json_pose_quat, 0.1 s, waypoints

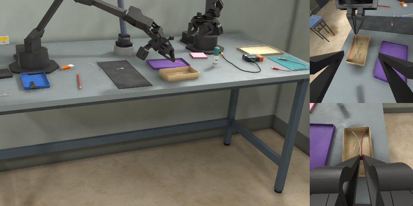R 399 42 869, 4 61 -79, 100 -6 1, 5. L 340 187 948, 21 -72 -66, -98 -13 -17, 66. Camera 1806 -864 1416, -78 46 -41, 48 87 6
{"right": {"position": [0.399, 0.042, 0.869], "rotation": [0.219, -0.688, -0.650, -0.237], "gripper": 0.005}, "left": {"position": [0.340, 0.187, 0.948], "rotation": [0.208, 0.662, -0.625, 0.358], "gripper": 0.066}}

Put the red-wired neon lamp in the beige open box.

{"right": {"position": [0.399, 0.040, 0.868], "gripper": 0.000}, "left": {"position": [0.340, 0.187, 0.949], "rotation": [0.211, 0.661, -0.628, 0.353], "gripper": 0.065}}
